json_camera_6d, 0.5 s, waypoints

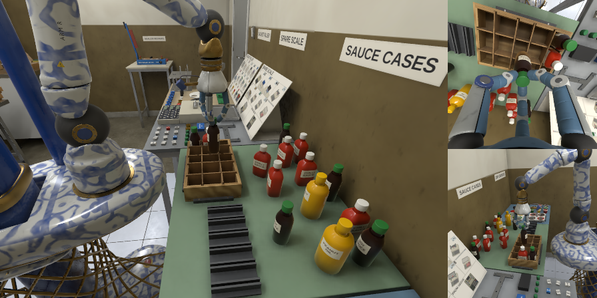R -34 -96 649, 1 85 53, 18 -52 84, 18, tips 0 -17 146, 16 9 146, -14 8 147. Base. Camera 465, 0 -85 -53
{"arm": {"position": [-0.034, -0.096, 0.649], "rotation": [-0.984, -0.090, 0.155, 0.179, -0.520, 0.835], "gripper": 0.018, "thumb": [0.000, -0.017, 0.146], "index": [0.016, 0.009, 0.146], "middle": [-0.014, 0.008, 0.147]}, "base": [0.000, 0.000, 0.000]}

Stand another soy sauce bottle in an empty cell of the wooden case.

{"arm": {"position": [-0.099, -0.081, 0.637], "rotation": [-0.984, -0.093, 0.154, 0.180, -0.522, 0.834], "gripper": 0.003, "thumb": [0.000, -0.004, 0.140], "index": [0.001, 0.000, 0.138], "middle": [0.002, -0.001, 0.137]}, "base": [0.000, 0.000, 0.000]}
